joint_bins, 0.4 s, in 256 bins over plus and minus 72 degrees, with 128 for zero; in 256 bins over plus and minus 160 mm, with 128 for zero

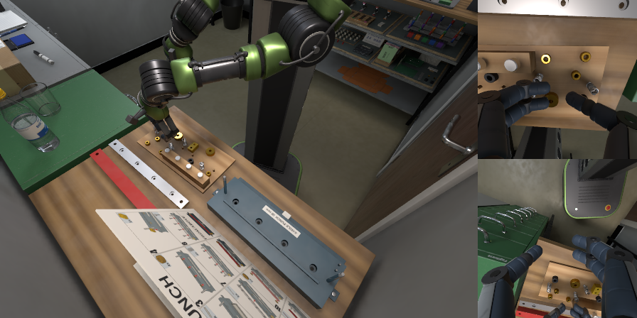R joints 1 -52 134 -41 -82 -88, 147 -295 102, 0 0 -100, -5 100 0, 42, tips 0 -30 146, 12 29 147, -12 29 146. L joints -55 23 64 36 -67 112, 350 -273 55, 2 0 -100, -41 -91 -1, 20, tips 0 19 129, 12 -17 130, -12 -17 130. Torso joints 767. Base. Camera 733 97 604, -55 -17 -82, -33 95 2

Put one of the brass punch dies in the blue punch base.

127 128 128 128 128 129 85 128 128 128 128 128 128 128 128 128 126 134 113 127 139 134 40 128 128 128 128 128 128 128 128 128 128 128 128 128
